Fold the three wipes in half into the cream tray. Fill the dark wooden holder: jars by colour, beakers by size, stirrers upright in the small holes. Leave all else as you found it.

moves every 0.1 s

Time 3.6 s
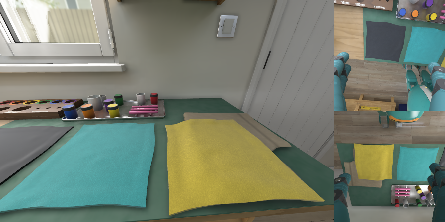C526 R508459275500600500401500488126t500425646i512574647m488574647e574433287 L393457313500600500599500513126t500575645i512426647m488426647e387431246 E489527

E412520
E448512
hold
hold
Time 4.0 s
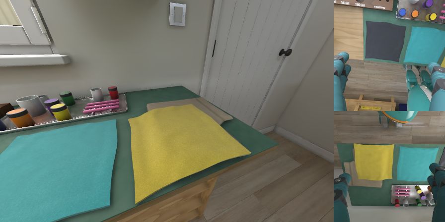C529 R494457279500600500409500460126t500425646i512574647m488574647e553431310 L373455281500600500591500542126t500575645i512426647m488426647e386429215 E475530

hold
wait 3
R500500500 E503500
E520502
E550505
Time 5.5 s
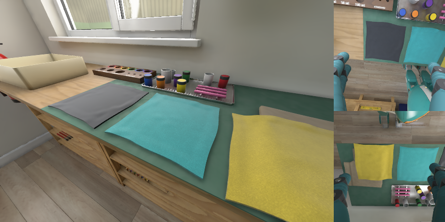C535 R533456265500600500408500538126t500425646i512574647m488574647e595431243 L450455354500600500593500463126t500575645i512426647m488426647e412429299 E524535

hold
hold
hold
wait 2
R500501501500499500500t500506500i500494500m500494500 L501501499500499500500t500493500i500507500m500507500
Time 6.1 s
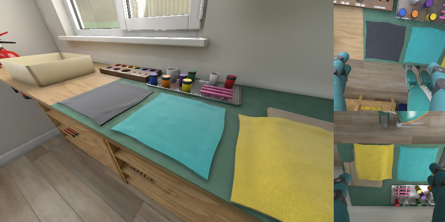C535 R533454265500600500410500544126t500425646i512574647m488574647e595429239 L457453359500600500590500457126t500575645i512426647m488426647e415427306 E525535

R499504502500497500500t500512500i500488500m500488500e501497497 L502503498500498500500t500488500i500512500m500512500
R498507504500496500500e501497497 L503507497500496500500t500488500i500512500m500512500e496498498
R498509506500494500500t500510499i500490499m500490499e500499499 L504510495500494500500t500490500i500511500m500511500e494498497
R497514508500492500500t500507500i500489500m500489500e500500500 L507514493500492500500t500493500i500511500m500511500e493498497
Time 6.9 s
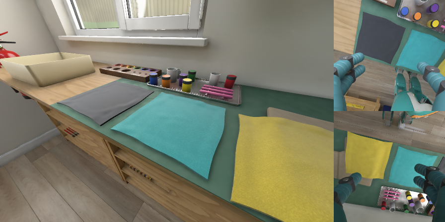C535 R531465271500600500402500522086t500445646i512548647m488548647e594428239 L462464353499600500598500479086t500555646i512452647m488452647e411427305 E525535

R496520513500487500500t500508500i500488500m500488500e497511509 L510520489500488499500t500492500i500511500m500511500
R495522513500487500500t500509500i500489500m500489500 L510522489499488499500t500491500i500511500m500511500
R495522513501487500500t500509500i500495500m500495500 L511522490499487500500t500491500i500505500m500505500
R496520513501487500500t500509500i500496500m500496500 L511520490500487500500t500491500i500504500m500504500
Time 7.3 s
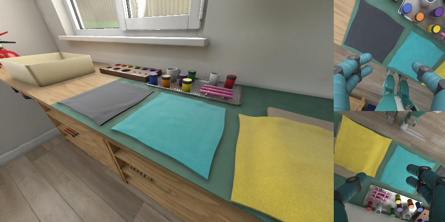C535 R529474277501600500400501502064t500454646i512536647m488536647e593434244 L467473348500600499600500499065t500546646i512464647m488464647e409429305 E525535

R496520512500487500500t500509500 L511521490500487500500t500491500
R496521512500487501500t500502500i500496500m500496500 L510521489500487500500t500499499i500503499m500503499
R495521513500487501500t500513498i500488498m500488498 L510521490500487500500t500488498i500512498m500512498
R496521513500488500500t500503499i500498499m500498499 L511521490500487500500t500497500i500502500m500502500
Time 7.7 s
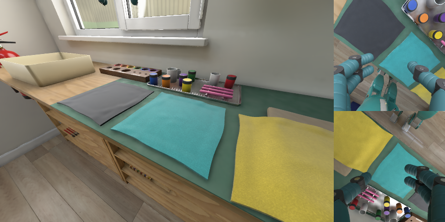C535 R528483283500600500402500482052t500462646i512531647m488531647e591441248 L471482344500600500598500518054t500538645i512468646m488468646e408431305 E525535

R496521513501488500500t500514497i500492498m500492498 L511522489500487500500t500485498i500509499m500509499
R496521513501487500500t500498501i500506501m500506501 L510522489500487500500t500501501i500495501m500495501
R495521512500487500500 L510521490500488500500t500502500
R495521512500487500500 L511521490500488500500
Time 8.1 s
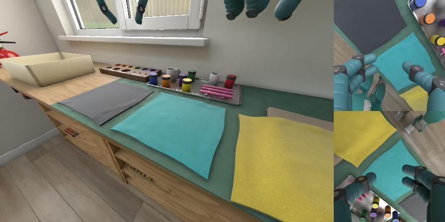C535 R526493288500600500407500464046t500468645i512531646m488531646e589447251 L476492339499600500593501537046t500532645i512469646m488469646e409433307 E525535

R496520512501487500500 L511521490500487499500
R496520513501487500500t500499500 L511521489500487499500
R495521513500487500500 L510521489500487500500i500499500m500499500
R496521513500487500500 L510521490500487500500
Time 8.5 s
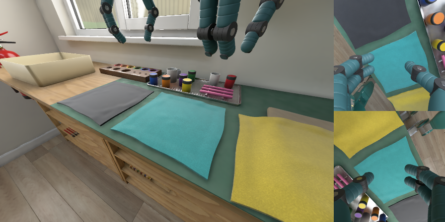C535 R524502294500600500416500446051t500465646i512533647m488533647e586453254 L481501334500600500584500555051t500535645i512467647m488467647e411436308 E525535

R496521513501487500500e493509505 L511521490500487500500
R496521512501487500500 L511521490500487500500
R495520512500487500500 L510522489500488500500
R496521513500487500500 L510522489500488500500
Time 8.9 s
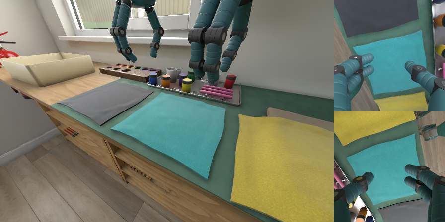C535 R522511300500600500428500430051t500465646i512533647m488533647e582458257 L485511330500600500572500570051t500535645i512466647m488466647e415438311 E525535

R496521513500487500500 L510521490500487500500
R496519512501488500500 L510519491500488500500
R496517510501490500500 L509517492500489500500
R497514508500492500500 L507514492500491500500e508502502
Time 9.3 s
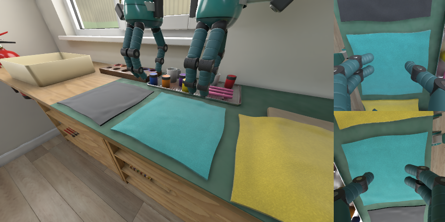C535 R521519305500600500442500418051t500465646i512533647m488533647e579463259 L490519325499600500558500582051t500535645i512466647m488466647e419441313 E525535

R498511506500493500500 L506512494500493499500e506501502
R498507505501495500500 L504508496500496499500
R499506503500497500500 L502506498499498500500
R500500502 L501500500500499500500
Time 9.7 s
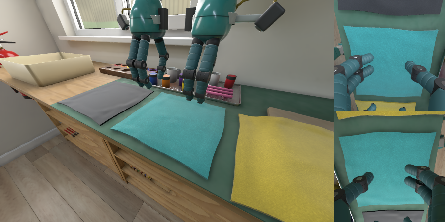C535 R520523307500600500449500414051t500465646i512533647m488533647e577465260 L491523324500600500551500586051t500535645i512466647m488466647e421442313 E525535

hold
hold
R500503500 L501503500
R501506500 L501506500
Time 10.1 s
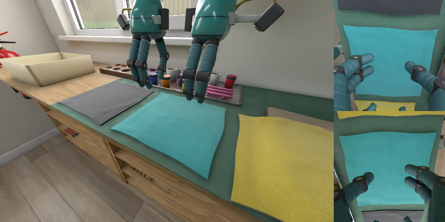C535 R520524307500600500449500414051t500465646i512533647m488533647e577465260 L492523323500600500551500586051t500535645i512466647m488466647e421442314 E525535

R501511500 L501511500
R502515500 L502515499
R502520499 L502520499
R502522499 L502522499
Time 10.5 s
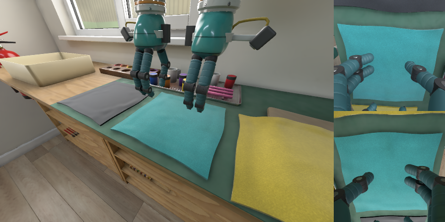C535 R521530307500600500449500414051t500465646i512533647m488533647e577469259 L492530323500600500551500586051t500535645i512466647m488466647e423445315 E525535

R502523499 L503523499
R503522500 L503522499
R503520499 L502521500
R502518499 L502518500500499500500
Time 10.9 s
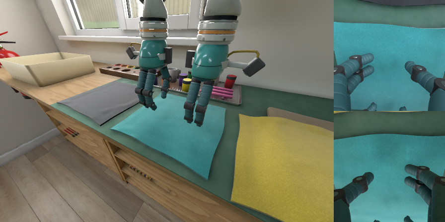C535 R522540307500600500449500414051t500465646i512533647m488533647e578474258 L493540323500600500551501586051t500535645i512466647m488466647e426451316 E525535

R501513500e499503499 L501512500
R500507500 L501507499
R500503500 L500503499
hold
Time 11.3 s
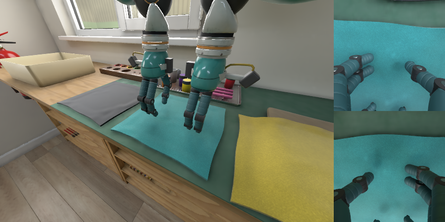C535 R522544307500600500449500414051t500465646i512533647m488533647e577476258 L494544323500600500551501586051t500535645i512466647m488466647e427453316 E525535

L500500501
hold
hold
R500501500 L500501500
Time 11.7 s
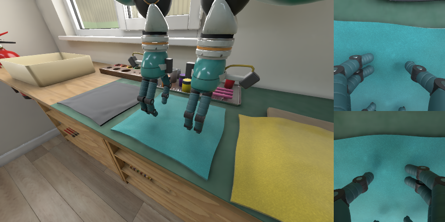C535 R522544307500600500449500414051t500465646i512533647m488533647e577476258 L494544323500600500551500586051t500535645i512466647m488466647e427453316 E525535

R500502500 L500503500
R500503500 L500503500
R500503500 L500503500
R500504500 L500503500
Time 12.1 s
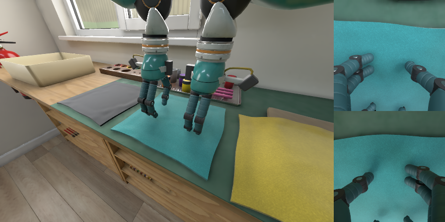C535 R522545307500600500449500414051t500465646i512533647m488533647e577476258 L494545323500600500551500586051t500535645i512466647m488466647e427454317 E525535

R500504500 L500503500
R500503500 L500503500
R500503500 L500504500
R500503500 L500504500
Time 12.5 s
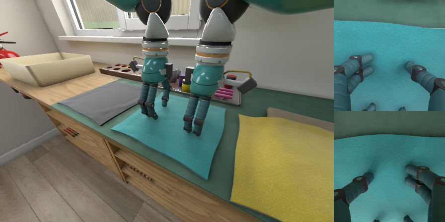C535 R522546307500600500449500414051t500465646i512533647m488533647e577477258 L494547323500600500551500586051t500535645i512466647m488466647e427455317 E525535

R500503500i500501500m500501500 L500503500
L500503500
R500503500 L500503500
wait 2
Rt500505500i500495500m500495500 Lt500495500i500505500m500505500
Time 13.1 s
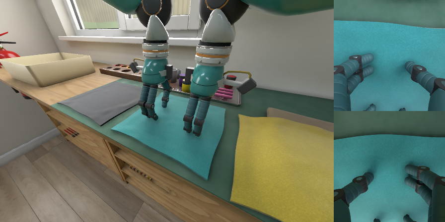C535 R522547307500600500449500414051t500465646i512533646m488533646e577477258 L494547323500600500551501586051t500535645i512466646m488466647e428455317 E525535

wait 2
Rt500506500i500495500m500495500 Lt500495500i500505500m500505500
Rm500495500 Lt500495500i500505500m500505500
Rt500506500i500495500 Li500501500m500501500
Rt500506499m500495500 Lt500495500
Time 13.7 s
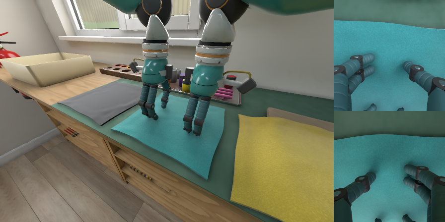C535 R522547307500600500449499414045t500469646i512532647m488531647e577477258 L494547323499600500551501586046t500531646i512468647m488468647e428455317 E525535

Rt500506499i500495500 Lt500495500
R501502501t500507500m500494500 Lt500494500i500501500m500501500
Rt500506500i500499500m500499500 L500502500t500497500i500501500m500501500
Rt500506500 Lt500487496i500511498m500511498
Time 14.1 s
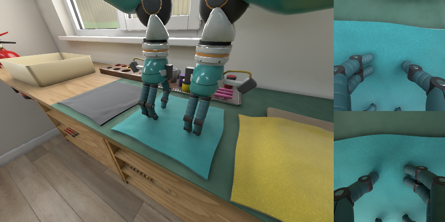C535 R522546307500600499449499414040t500474646i512531647m488531647e577477258 L494547323500600500551500586045t500529646i512467647m488467647e428455317 E525535

Rt500507499 Lt500474490i500521495m500521495
R501503501t500507499 Lt500466484i500529491m500529491
Rt500507499 L500502501t500472487i500525492m500525492
Rt500506500i500499500 Lt500483492i500518494m500518494
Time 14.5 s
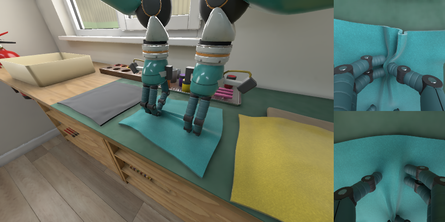C535 R522546307500600500449499414035t500480646i512532647m488532647e577477258 L494548323500600500551501586001t500504637i512486642m488487642e428455317 E525535

Rt500505500 L500502501t500485494i500516495m500516495
Rt500505500 Lt500485493i500517494
Rt500506500 L500503500t500483491i500518493m500518493
Rt500506500 L500504500i500519492
